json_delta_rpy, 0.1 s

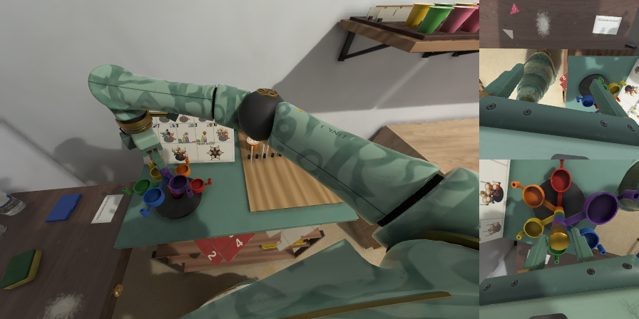R 504 85 223, 0 0 -100, -96 -27 0, 40. L 361 387 347, 0 0 -100, 89 -45 0, 110. Base. Camera 125 -28 576, 62 -24 -75, -36 -93 0

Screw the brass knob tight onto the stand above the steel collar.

{"right": {"position": {"x": 0.8, "y": 0.0, "z": 0.0}, "rotation": {"roll": 0.0, "pitch": -0.1, "yaw": 0.8}, "grip": 0.24}}
